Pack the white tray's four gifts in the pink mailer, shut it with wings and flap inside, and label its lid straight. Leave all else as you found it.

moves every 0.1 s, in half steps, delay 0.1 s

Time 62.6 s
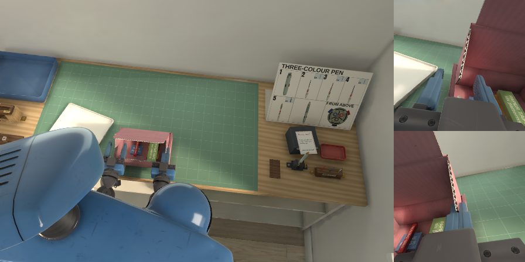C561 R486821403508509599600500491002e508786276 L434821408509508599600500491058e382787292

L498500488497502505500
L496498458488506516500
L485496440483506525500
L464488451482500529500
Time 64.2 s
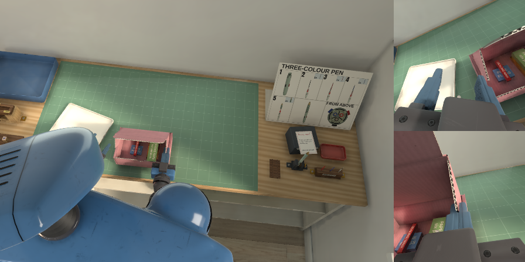C561 R486821403508509599600500491002e508786276 L421804403519550584578545456058e383784278

L508468515501528518500
L506470515493524523500
L505470518490520528500
L502472516488516528500
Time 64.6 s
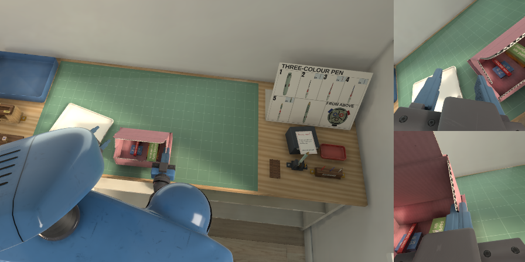C561 R486821403508509599600500491002e508786276 L422797406527556578559554441058e388786284

L502472516488516528500
L504472516488518528500
L508470513486516528500
L512472512486516528500
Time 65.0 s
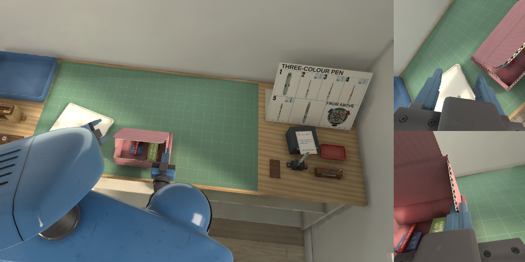C561 R486821403508510599600500491002e508786276 L423791410523568569539559429058e391789299

L518474512488516528500
L528478510488516528500
L545482505488516526500
L569490500489514524500
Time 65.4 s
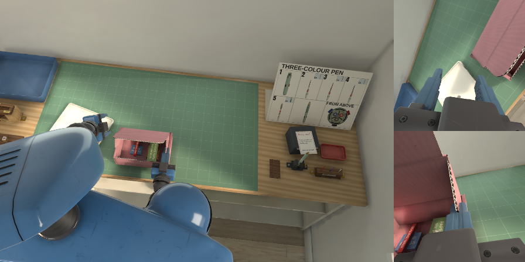C561 R486821403509510599600500491002e508786276 L428785412516579560517558420058e396788315

L584496496491512520500
L594502490492512517500
L596506490492510517500
L596506490492510515500
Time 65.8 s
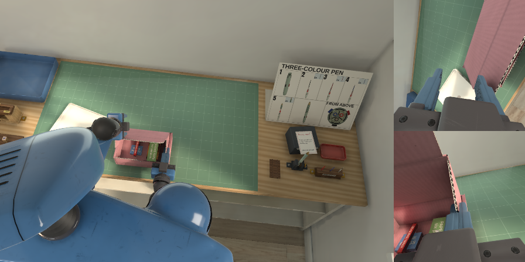C561 R486821403508510599600500491002e508786276 L447785411508584553500553415058e406786326

L581506486494508511500
L541512476493504507500
L508520471492502501500
L496528472490502499500
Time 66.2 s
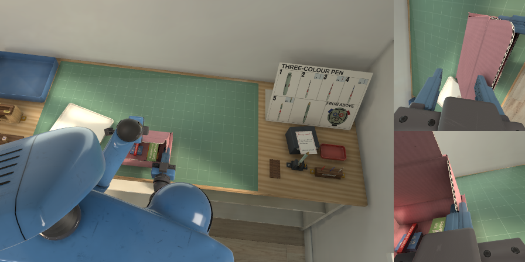C561 R486821403508509599600500492002e508786276 L461788407503587548493549413057e415783331

L497536478486502500500
L498542484484500500500
L499544492484500502500
L500544500484500502500
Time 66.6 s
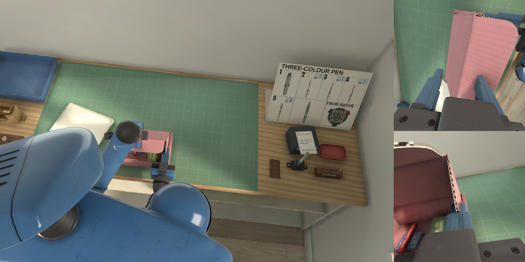C561 R486821403508508599600500491002e508786276 L460794403503592540492540409056e414783329

L501542506486500500500
L499540510486500500500
L500536514484500500500
L499534522484500502500
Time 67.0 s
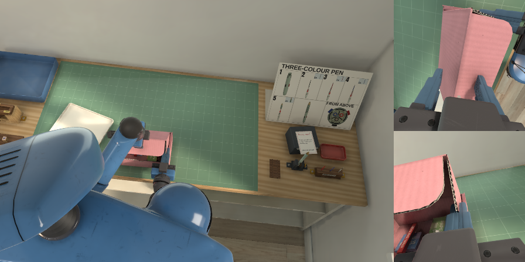C561 R486822403509509599600500491002e508786276 L460802405503596529492530405057e414783332

L499528522488500502500
L500516514
L499508506
hold
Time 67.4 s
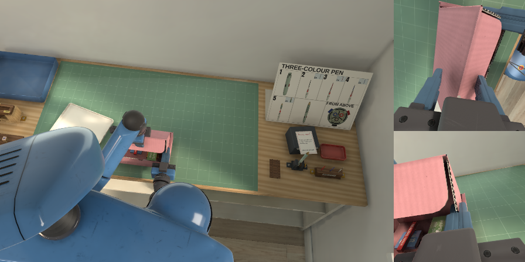C561 R487822404509510599600500491002e508786276 L461806408502598522492522403058e416781336

hold
L499504490502500500478
L497508482
hold
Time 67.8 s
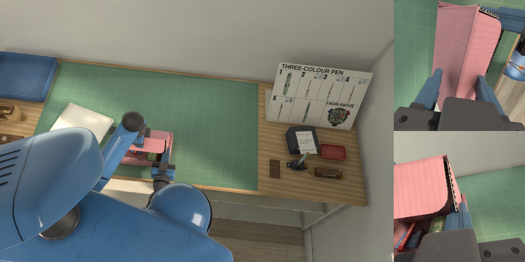C561 R486821403509510599600500491002e508786276 L461806407502597522491522403058e415781336

R498498498 L497504496
hold
hold
L500502498
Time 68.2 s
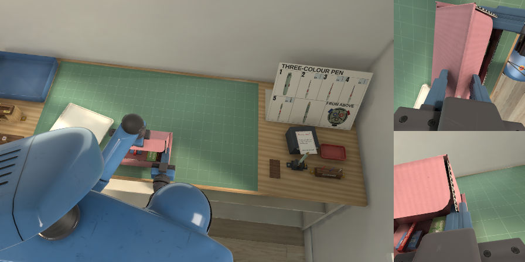C561 R486821403508509599600500491002e509786276 L460807406502597523492523403040e415782334

hold
L500502498498500500495
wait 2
R500498500502500500524
hold
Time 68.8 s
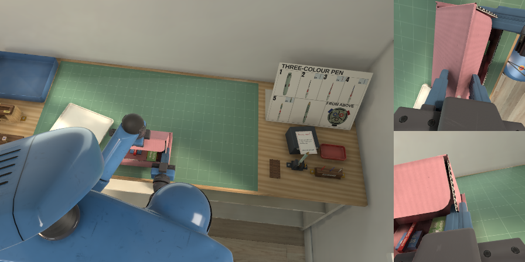C561 R486821403508509599600500492002e509786276 L460807406502597523492523403038e415782334

hold
R500498502500500500500
hold
hold
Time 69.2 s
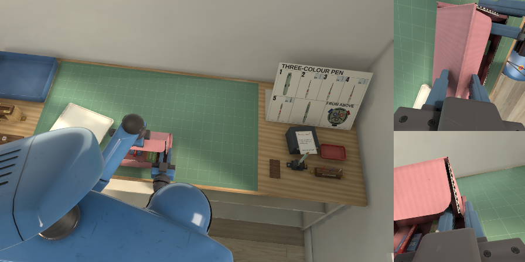C561 R486821403508509599600500492026e508786276 L460807405501597523492523403037e415782334

L500500500500500498496
L500500500500500498508
R499500480492500501500 L500500500500500500500
R498500444480502503500 L500500500500500500490
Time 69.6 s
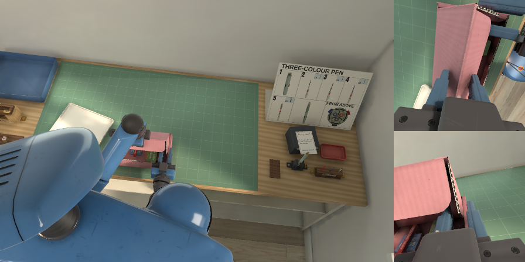C561 R486821403508509599600500491026e508786276 L460807406502597522492523403036e414782334

R512498433473508506500
R538496454471514508500
R555494476473518510500 L499506496506500501509
R563494489474522514500 L499516490516500500500
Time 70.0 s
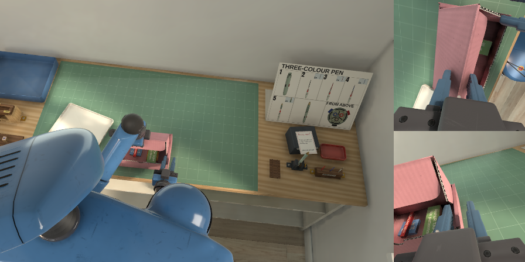C561 R492821391515529595599503484026e514783267 L460807405502597523492524403030e415782334

R550494495480516513500 L498518488518500497500
R522496499491506505500
R506500499498502500500
R500500502 L500504502
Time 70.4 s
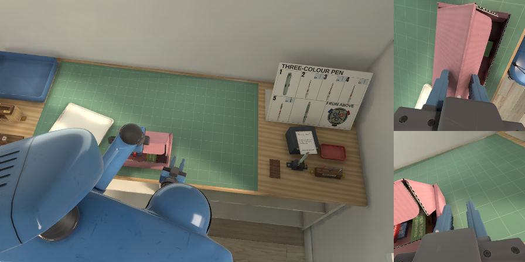C561 R500820390520541589596507475026e510782263 L460809403503595532492532406036e411784328

hold
R500500502 L500500502
hold
R500500500
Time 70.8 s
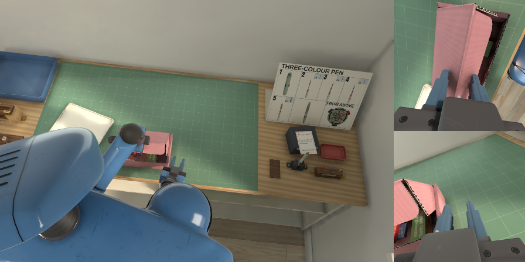C561 R500820390521541589596507474026e511782263 L460809403503595532492532406037e411784328

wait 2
R535486505495504509500 L499510496508500499500
R570470510492508517500 L499518490516500500500
R582462510495508521500 L496522488518500499500
R580462510495508521500 L497522490520502499500
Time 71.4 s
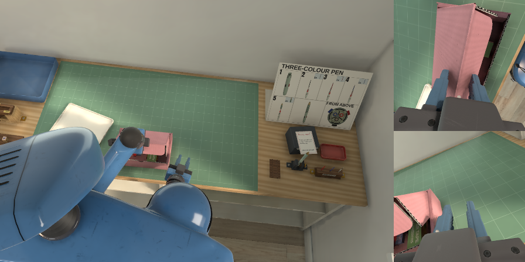C561 R507817391521545587595513471026e504782262 L460810403503593537492537408037e409785325

R583460514495510521500 L499522490520502499500
R585458516493510521500 L499524490520500499500
R589460515493508521500 L499524492522500497500
R589460513493508521500 L499524492522500497500
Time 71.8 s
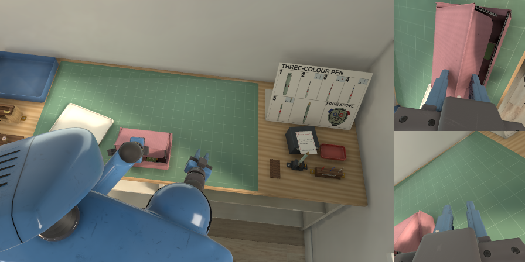C561 R526808394519552584589526464026e492784269 L460815400504586551492551414037e403788316

R589458513493510521500 L499524492522500499500
R589460513493510523500 L501524492522500499500
R591462511493510523500 L501518494516500498500
R592462507495512523500
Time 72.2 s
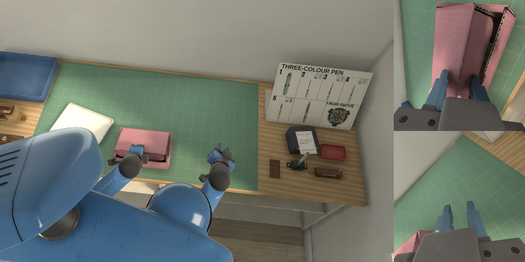C561 R545799397514558580581539457026e494788287 L460820399506576565494565424037e397789309

R591464503497512523500
R593466500497510523500
R595468498500510524500
R594470494502512524500
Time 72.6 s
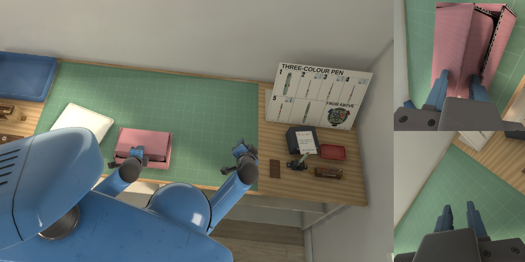C561 R566791398510563577570551450026e507788303 L460821398506574567494567426037e396789308

R596472490502512524500
R595474488504512524500
R595474486505512523500
R594476482505512523500
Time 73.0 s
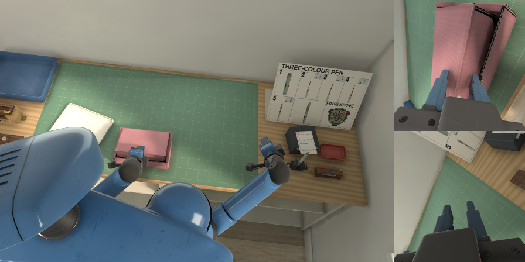C561 R587785396504562578554564446026e524784312 L460821398506574567494567426037e396789308

R596478480505512523500
R596480480507512523500
R596480480508512525500
R596478480508512525500
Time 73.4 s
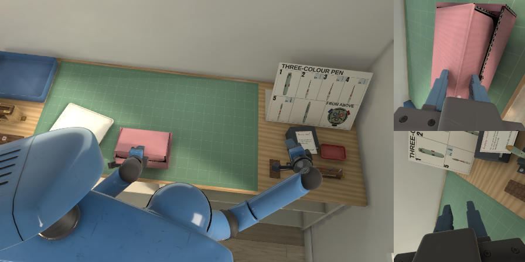C561 R608780392500559581536575445026e541777315 L460821398506574567494567426037e396789308

R596478480507512523500
R594478480507512523500
R596478480505512523500
R596478480505512523500
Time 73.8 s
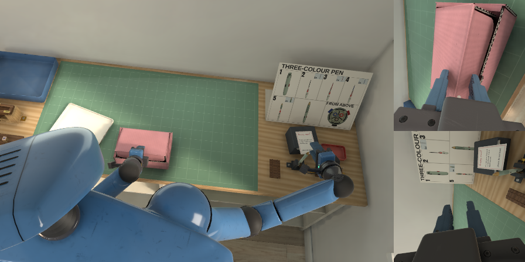C561 R629775388496554584516584448026e558766315 L460821398506574567494567426037e396789308

R571484486505510518500
R529494494
hold
R498498502500502498500
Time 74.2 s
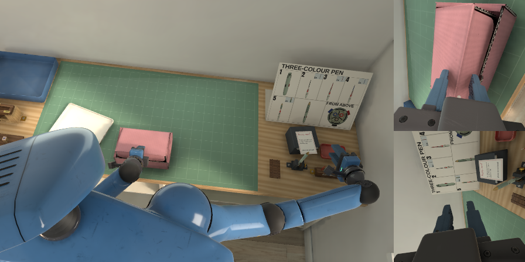C561 R644772385494550586502586450026e570754314 L460821398506574567494567426037e396789308

hold
R498500500
hold
R500500500 L498502500498500502511
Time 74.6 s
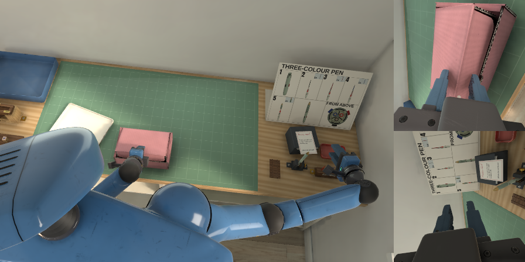C561 R643772385496550586503586450026e569754314 L460821398506574567494567426037e396789308

L497506496484500502500
L497510490472500502500
L499510490466500503500
L501508490464500503500
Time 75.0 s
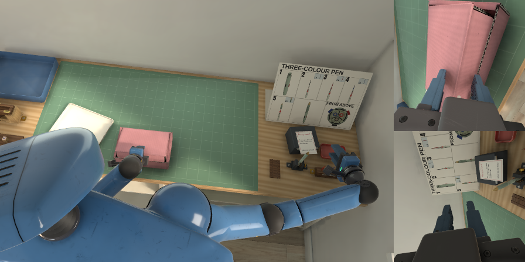C561 R643772385496550586503586450026e569754314 L459822397505581558493559419048e398789310

L500510488464500503500
L500508488466500503500
L499508490468500503500
L499510492472502502500
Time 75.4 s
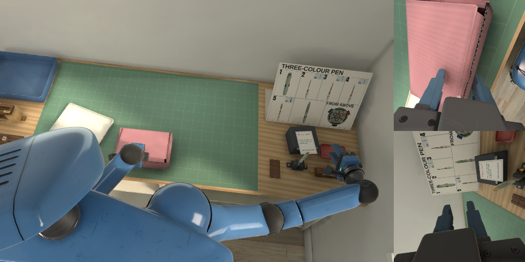C561 R643772385496550586503586450026e569754314 L459823395503593535492536407048e404788317

L499516494482500503500
L499524496
L499528496500500500500
L498526498
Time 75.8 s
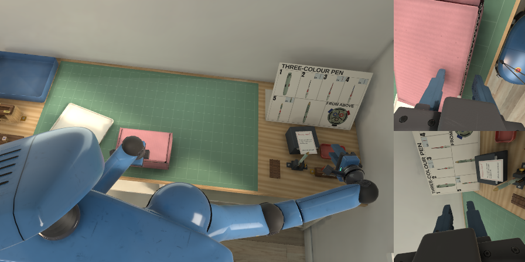C561 R643772385496550586503586450026e569754314 L459827393502597522492523403048e407787321

L498516498
L498498498
L498472498
L496442503497498494500
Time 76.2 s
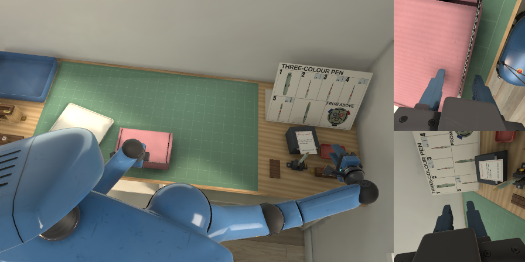C561 R643772385496550586503586450026e569754314 L459830393502597523491523403048e406787320

L492426515495494482500
L486424528494490475500
L481424535494488471500
L479424537495488468500
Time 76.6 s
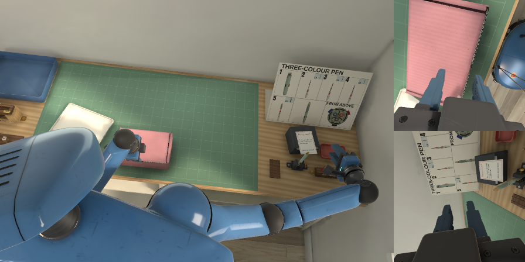C561 R643772385496550586503586450026e569754314 L457815396512597521498521402048e406786323

L480424539495488466500
L480426539493488467500
L480424539493488469500
L479424537493488469500
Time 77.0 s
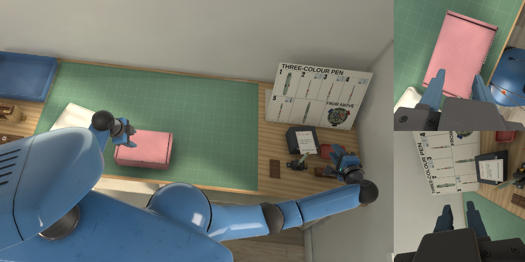C561 R643772385496550586503586450026e569754314 L453799404534592519512516402048e404785331

L482424539493488467500
L480424539493488467500
L478422540493488469500
L481430535496488470500
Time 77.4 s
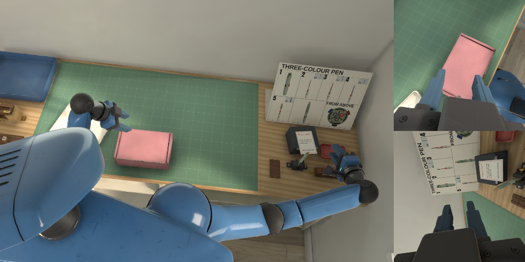C561 R643772385496550586503586450026e569754314 L448782413554582518523506403048e401782340

L489458520497492482500
hold
hold
hold
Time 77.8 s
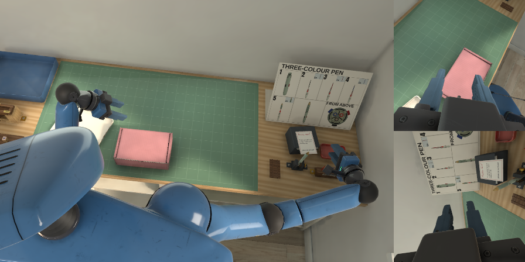C561 R643772385496550586503586450026e569754314 L445772418564574520530500404048e399780346

hold
hold
L502500500
hold
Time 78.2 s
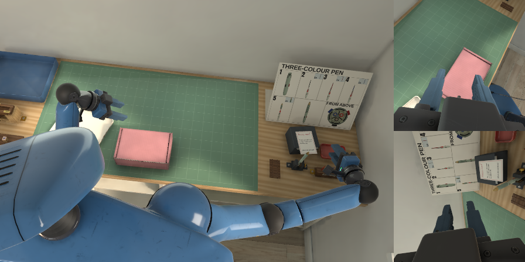C561 R643772385496550586503586450026e569754314 L446772418564574520530500404048e399780345

hold
L500500500
R500502500 L500504500
R500512500e500512500 L500512500e500512500
R498526500e500526500 L498526500e500526502
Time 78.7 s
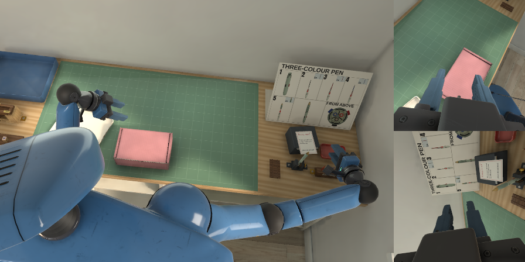C561 R643773385496550586503586450026e569754314 L446773418564574520530500404048e399780345

R500538500e500538500 L500536500e500538500
R500546500e500542500 L500546500e499542496
R500548500e500542500 L500550500e499544494
R500546500e500540500 L500546498e499542496
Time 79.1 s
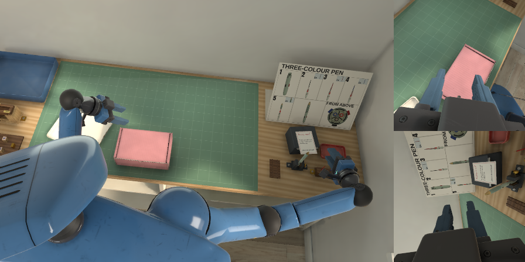C561 R643782385496550586503586450026e569762314 L446782418564574520530500404048e399787345

R500538498e500540500 L500538498e500540500
R500536498e500540500 L500536500e500540502
R500538500e500540500 L498538500e500540502
R500542500e500540500 L498540500e500540500
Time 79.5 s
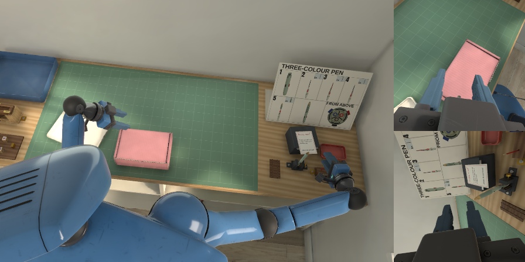C561 R643791385496550586503586450026e569771314 L446791418564574520530500404048e399796344

R498540500e500540500 L500540500e500540500
R498540500e500540500 L500540500e500540500
R500538500e500540500 L500538500e500540500
R500538500e502538500 L500538500e500540500
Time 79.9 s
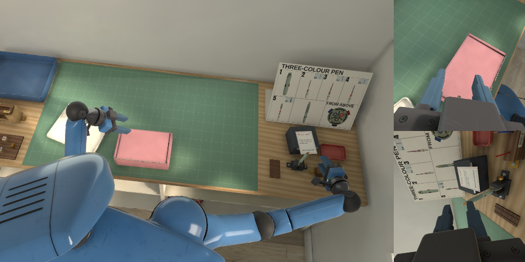C561 R643800385496550586503586450026e569780314 L446800418564574520530500404048e399805344

R500538500e502538500 L500538500e500540500
R500536500e500540500 L500538498e500540502
R500536498e500540500 L500536498e500540502
R500530498e502538500 L500530500e501538506
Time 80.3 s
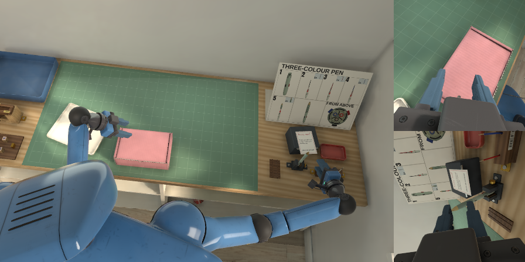C561 R643809385496550586503586450026e569788314 L446809418564574520530500404048e399814344

R500520500e502530500 L500518500e501528508
L500508500
hold
hold
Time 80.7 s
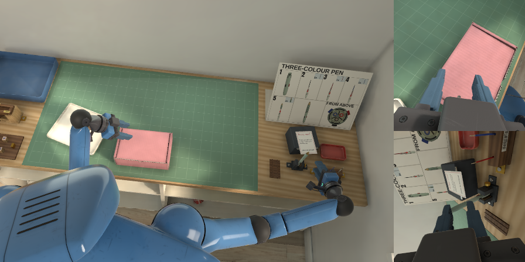C561 R643812385496550586503586450026e569795314 L446812418564574520530500404048e399820346

hold
hold
B500499500
B500493500
B500485500
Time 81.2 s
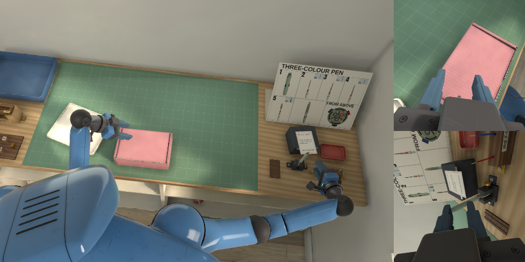C561 R643812385496550586503586450026e570794314 L446812418564574520530500404048e399820345

B500483500
hold
hold
hold
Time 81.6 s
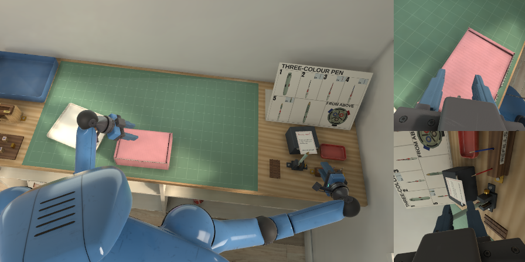C561 R650813384495550586502586450026e575794314 L453812417563575520529501404048e405820345

hold
hold
hold
hold
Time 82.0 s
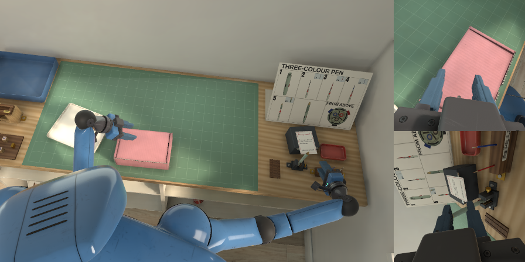C561 R648811385496550586503586450026e575794314 L450812417564574520530500404048e404820345

hold
hold
hold
R495516521500500500504
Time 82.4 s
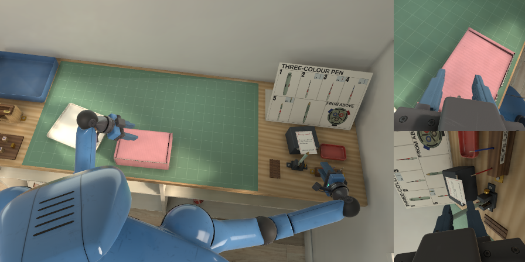C561 R649812384496550586503586450026e575794314 L451812417564574520530500404048e404820345

R494534543
R491542552
R491540552
R491538550
